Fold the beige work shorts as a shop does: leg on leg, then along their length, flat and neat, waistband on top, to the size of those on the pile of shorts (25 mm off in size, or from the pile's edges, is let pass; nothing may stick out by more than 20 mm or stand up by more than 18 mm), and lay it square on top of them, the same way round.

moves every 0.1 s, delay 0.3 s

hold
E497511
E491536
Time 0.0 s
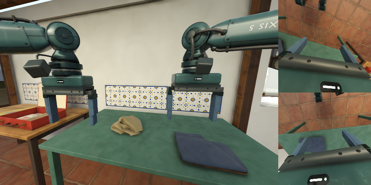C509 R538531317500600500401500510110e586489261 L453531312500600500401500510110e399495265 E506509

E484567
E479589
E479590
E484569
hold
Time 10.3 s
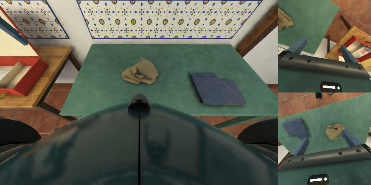C558 R529512327500600500400500501110e582471275 L390552325499597523402504480110e367519243 E500558

L529556517504514501500e502550513
L537546519506516501500e506545517
L542539517506516501500e508539517
L543530515506515501500e510534518
L541522514506514500500e510528516
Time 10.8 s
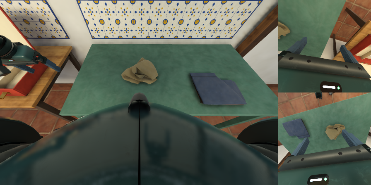C558 R529513327500600500400500501110e582471275 L398585333504595530400504502110e367546249 E500558

L536516511506512500500e509520514
L529511508505509500500
L520506505503506500500
L511503503502503500500
hold
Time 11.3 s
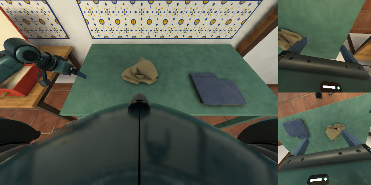C558 R529512327500600500400500501110e582471275 L419597340512591539404501527110e372560257 E500558

hold
hold
L507502502500500500496
L517505504500500500488
L529510507
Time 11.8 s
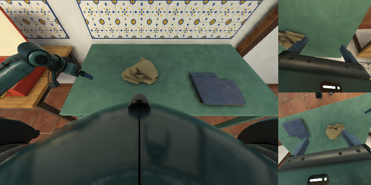C558 R529512327500600500400500501110e582471275 L423599341513591541405500531110e373562258 E500558

L538513509499500500491
L542514511
L542513511500500500491
L542514511
L542514511500500500491
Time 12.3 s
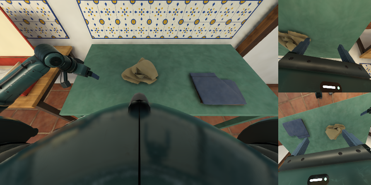C558 R529512327500600500400500501110e582471275 L436603344513591540405500531089e382573269 E500558

L542514511
L542513511500500500491
L542514510
L541516510501500499492
L539520509
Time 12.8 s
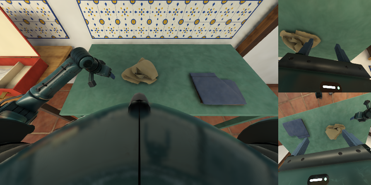C558 R529512327500600500400500501110e582471275 L459610350513591540405500531068e399583281 E500558

L537523507500501500493
L535526506
L532528505e525507506
L523523503
L514514502
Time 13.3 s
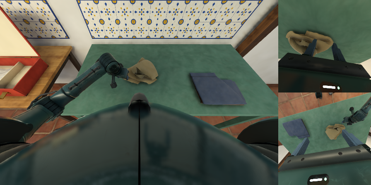C558 R529512327500600500400500501110e582471275 L480620354513591540405500531049e416589288 E500558

L506507501
L503503500500500500497
L500500500
hold
hold
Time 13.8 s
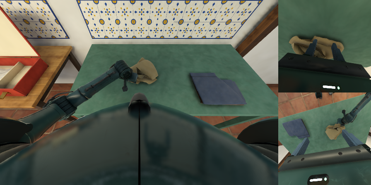C558 R529512327500600500400500501110e582471275 L489629356513591540405500531047e422590289 E500558

hold
L502503504
L504507508501500500500
L507512512
L508515514
L507513513
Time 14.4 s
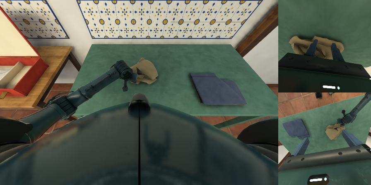C558 R529512327500600500400500501110e582471275 L489630357513591540405500531046e423590289 E500558

L504508509
hold
L501500501
hold
L500500500
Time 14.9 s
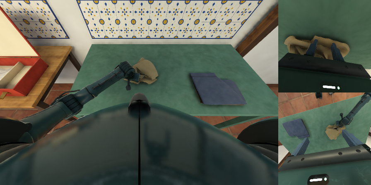C558 R529512327500600500400500501110e582471275 L492635363513591540405500531046e428590291 E500558

hold
L500502501
L501504503
L501505504
L501504504
L501504504
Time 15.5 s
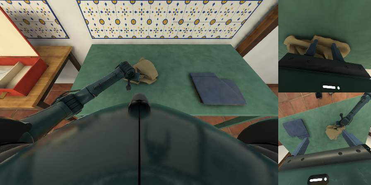C558 R529512327500600500400500501110e582471275 L493636363513591540405500531046e429590291 E500558

L501505503
L501505501
L500505500
L500506500
L500506500
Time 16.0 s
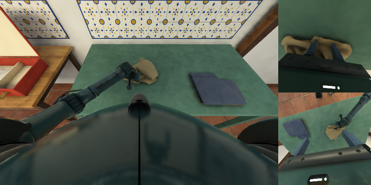C558 R529512327500600500400500501110e582471275 L493638365513591540405500531046e430590291 E500558

L500500500
hold
hold
hold
hold
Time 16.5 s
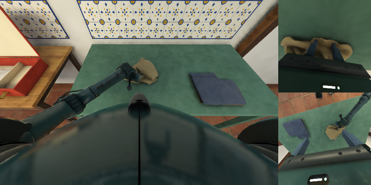C558 R529512327500600500400500501110e582471275 L493638365513591540405500531046e430590291 E500558

hold
L500501499
L500502499
L500504500
L500505500
hold
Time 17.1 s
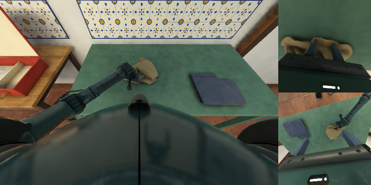C558 R529512327500600500400500501110e582471275 L493639365513590540405500531045e430590291 E500558

hold
hold
hold
L500505500500500500494
hold
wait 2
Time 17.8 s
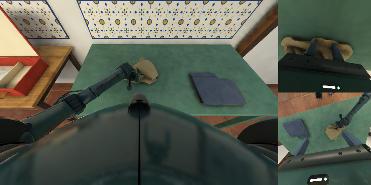C558 R529512327500600500400500501110e582471275 L494639365514590541405500531041e430591291 E500558

L498504500499499501496
hold
hold
L499505500
L499505500500500500494
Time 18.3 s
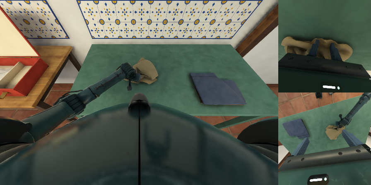C558 R529512327500600500400500501110e582471275 L494639365514590541405500531036e430591291 E500558

hold
hold
L498504500499500501500
L498505500499500501495
hold
hold
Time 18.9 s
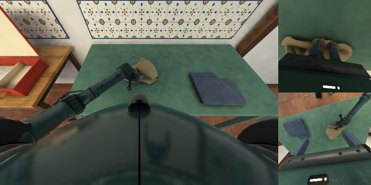C558 R529512327500600500400500501110e582471275 L494639365514590541405501531027e430591291 E500558

hold
L498504499499500501495
hold
L499505500
hold
L498505500500500501495
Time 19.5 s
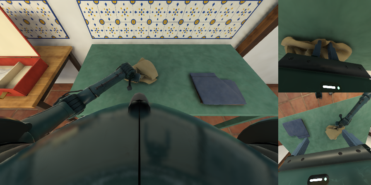C558 R529512327500600500400500501110e582471275 L494639365514590541405501531022e430591291 E500558

hold
L498504499
hold
L499505500499499500494
hold
hold
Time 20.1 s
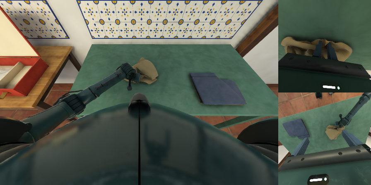C558 R529512327500600500400500501110e582471275 L494639365514590541405500531018e430591291 E500558

hold
L498505499499500501496
hold
hold
hold
L498505500499500501497
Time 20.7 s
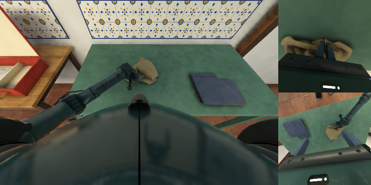C558 R529512327500600500400500501110e582471275 L494639365514590541405501531009e430591291 E500558

hold
hold
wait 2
L498504500500500500490
hold
L498505499
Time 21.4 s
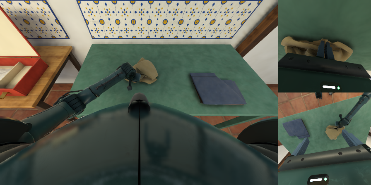C558 R529512327500600500400500501110e582471275 L494639365514590541405500531005e431591291 E500558

hold
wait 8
L500499500500500500500
L499494500499500501500
L499487500499499501500
L500473501500499500500
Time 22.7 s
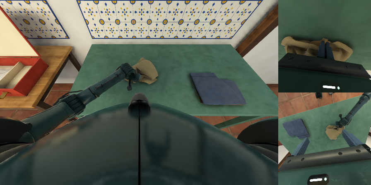C558 R529512327500600500400500501110e582471275 L494639365514590542405501531003e430591291 E500558

L500460502
L500454502502500500500
L501454502
L500455501503500499500
L500455501504500498500
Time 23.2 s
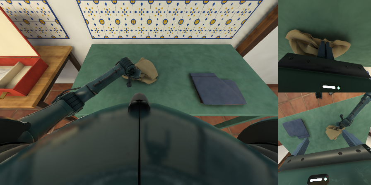C558 R529512327500600500400500501110e582471275 L493625365513590542405500531003e429587294 E500558

L498455502505500498500
L499454502505501498500e493485510
L498453502506502497500
L498453502507502497500
L497454501507501497500
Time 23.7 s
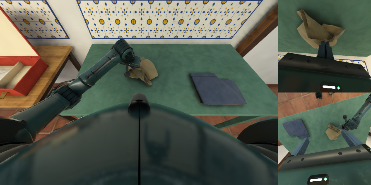C558 R529512327500600500400500501110e582471275 L493601366515586548405500531003e427581299 E500558

L498454501507501497500
L497455502507502497500
L497454502507502497500
L497453501507502497500
L498453501507502497500
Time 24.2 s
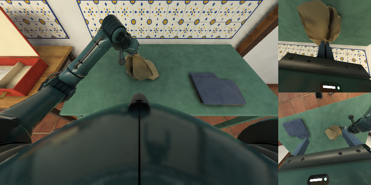C558 R529512327500600500400500501110e582471275 L492577366522579557406501534003e424574303 E500558

L498452501508501497500
L497453502507501497500
L497453501507502497500
L497454501507502497500
L498453501508502497500
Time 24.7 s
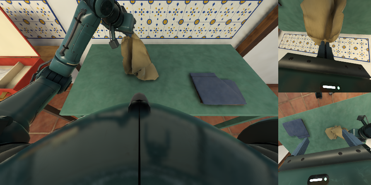C558 R529512327500600500400500501110e582471275 L490552367527570566407501537003e424564308 E500558

L498452501508502497500
L497452501507502497500
L497453501507501497500
L497453501507501497500
L497453500507502497500
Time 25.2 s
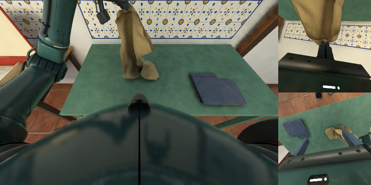C558 R529512327500600500400500501110e582471275 L489527367534559573409501541003e425553312 E500558

L497453500508502496500
L497452501508501496500
L497452501508502497500e501473502
L497452500508502497500e499472500
L496452500508501497500e502474500
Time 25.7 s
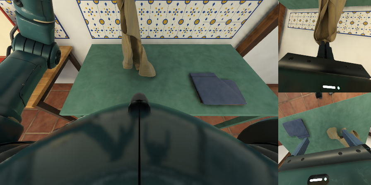C558 R529512327500600500400500501110e582471275 L487503367539547579410502543003e427540314 E500558

L496452500508501497500e503474499
L497452499508502497500e505475499
L497455500507502497500e505477498
L498464500506501497500e504481498
L498478500504501498500e501488498
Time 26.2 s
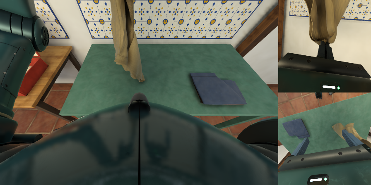C558 R529512327500600500400500501110e582471275 L485478367543535583411500546003e428525314 E500558

L499489500
hold
hold
hold
hold
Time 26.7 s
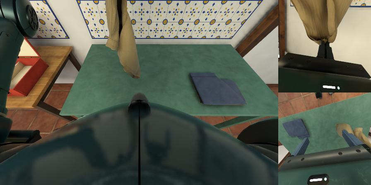C558 R529513327500600500400500501110e582471275 L485465367546528584412500548003e430519314 E500558

hold
E500490
E500465
E500432
E500403
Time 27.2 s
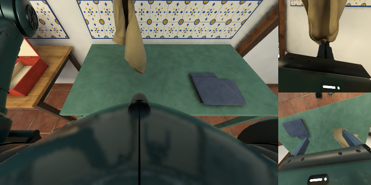C558 R529513327500600500400500501110e582471275 L485465367546528584412500548003e430519314 E500558

E500389
E500394
E500420
hold
hold
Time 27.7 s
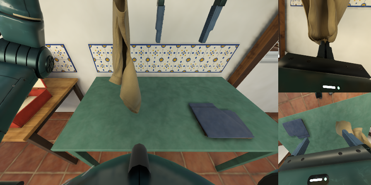C534 R529521322500600500400500500110e582479270 L484473362546528585412500547003e429527308 E500535

hold
hold
hold
hold
hold
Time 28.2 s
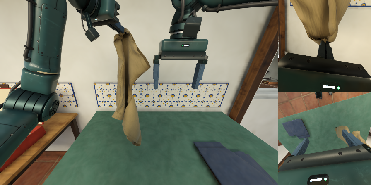C522 R528525321500600500400500500110e582484269 L484478361545528585412500547003e429532307 E500522

hold
hold
hold
hold
hold
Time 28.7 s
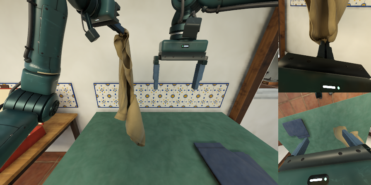C522 R528525321500600500400500500110e582484269 L484478361545528585412500547003e429532307 E500522

hold
hold
hold
hold
hold
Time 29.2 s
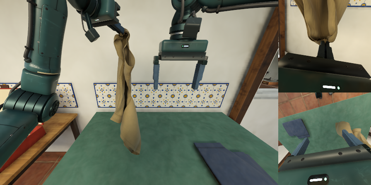C522 R528525321500600500400500500110e582484269 L484478361545528585412500547003e429532307 E500522

hold
hold
hold
hold
hold
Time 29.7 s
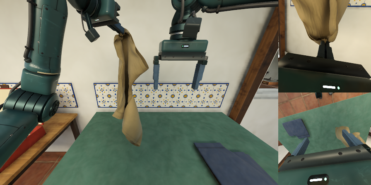C522 R528525321500600500400500500110e582484269 L484478361545528585412500547003e429532307 E500522

hold
hold
hold
hold
hold
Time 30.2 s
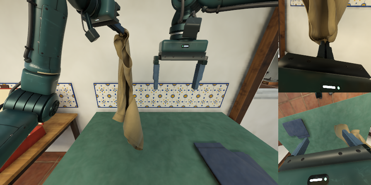C522 R528525321500600500400500500110e582484269 L484478361545528585412500547003e429532307 E500522

hold
hold
hold
hold
hold
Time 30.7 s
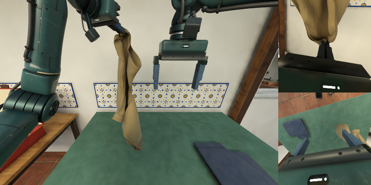C522 R528525321500600500400500500110e582484269 L484478361545528585412500547003e429532307 E500522

hold
hold
hold
hold
hold
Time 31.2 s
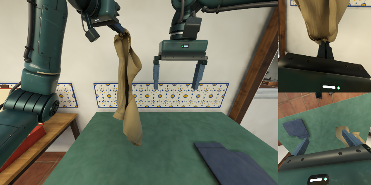C522 R528525321500600500400500500110e582484269 L484478361545528585412500547003e429532307 E500522

hold
hold
hold
hold
hold
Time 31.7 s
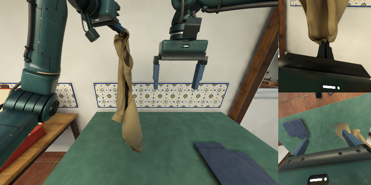C522 R528525321500600500400500500110e582484269 L484478361545528585412500547003e429532307 E500522

hold
hold
hold
hold
hold
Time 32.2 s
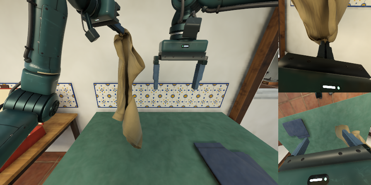C522 R528525321500600500400500500110e582484269 L484478361545528585412500547003e429532307 E500522

hold
hold
hold
hold
hold
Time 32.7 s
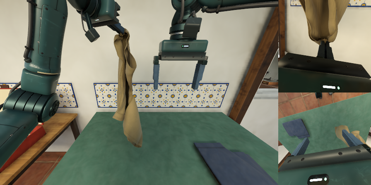C522 R528525321500600500400500500110e582484269 L484478361545528585412500547003e429532307 E500522

hold
hold
hold
hold
hold
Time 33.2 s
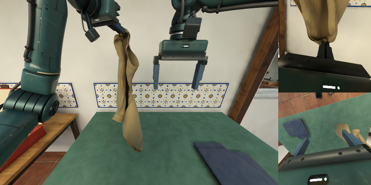C522 R528525321500600500400500500110e582484269 L484478361545528585412500547003e429532307 E500522

hold
hold
hold
hold
hold
